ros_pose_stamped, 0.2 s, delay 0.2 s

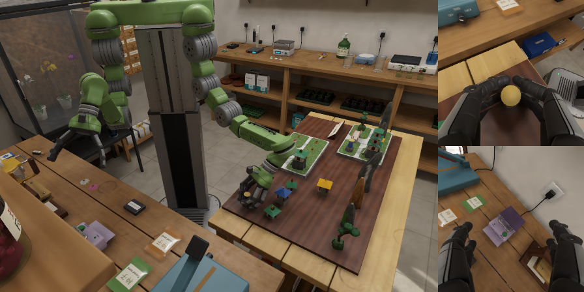R 587 -162 300, 69 -13 -71, 20 -91 36, 126, tips 18 -74 147, 18 74 147, -18 74 147, -18 -74 147. L 510 368 40, 29 -57 -77, -90 -44 0, 2, tips 18 9 145, 18 -9 144, -18 -23 147, -18 23 147. Base. Camera 1271 336 793, -83 -6 -55, -4 100 -5
right_pose: {position: {x: 0.5872, y: -0.1622, z: 0.3004}, orientation: {x: 0.910, y: 0.160, z: 0.357, w: 0.133}}
right_gripper: {position: 0.1261}
right_thumb: {thumb_x: 0.0184, thumb_y: -0.0739, thumb_z: 0.1467}
right_index: {index_x: 0.0184, index_y: 0.0737, index_z: 0.1467}
right_middle: {middle_x: -0.0184, middle_y: 0.0737, middle_z: 0.1467}
right_ring: {ring_x: -0.0184, ring_y: -0.0737, ring_z: 0.1467}
left_pose: {position: {x: 0.5097, y: 0.3684, z: 0.0396}, orientation: {x: 0.797, y: -0.498, z: 0.290, w: 0.179}}
left_gripper: {position: 0.0023}
left_thumb: {thumb_x: 0.0185, thumb_y: 0.0093, thumb_z: 0.1449}
left_index: {index_x: 0.0184, index_y: -0.0090, index_z: 0.1443}
left_middle: {middle_x: -0.0184, middle_y: -0.0231, middle_z: 0.1474}
left_ring: {ring_x: -0.0184, ring_y: 0.0230, ring_z: 0.1474}
base: {forward: 0.0000, left: 0.0000, turn_left: 0.000}

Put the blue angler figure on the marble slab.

right_pose: {position: {x: 0.5872, y: -0.1619, z: 0.3004}, orientation: {x: 0.910, y: 0.160, z: 0.357, w: 0.133}}
right_index: {index_x: 0.0184, index_y: 0.0736, index_z: 0.1467}
right_middle: {middle_x: -0.0184, middle_y: 0.0736, middle_z: 0.1467}
right_ring: {ring_x: -0.0184, ring_y: -0.0736, ring_z: 0.1467}
left_pose: {position: {x: 0.5012, y: 0.3745, z: 0.0605}, orientation: {x: 0.811, y: -0.476, z: 0.295, w: 0.171}}
left_gripper: {position: 0.0000}
left_thumb: {thumb_x: 0.0185, thumb_y: 0.0021, thumb_z: 0.1413}
left_index: {index_x: 0.0184, index_y: 0.0004, index_z: 0.1401}
left_middle: {middle_x: -0.0184, middle_y: -0.0012, middle_z: 0.1396}
left_ring: {ring_x: -0.0184, ring_y: 0.0012, ring_z: 0.1395}
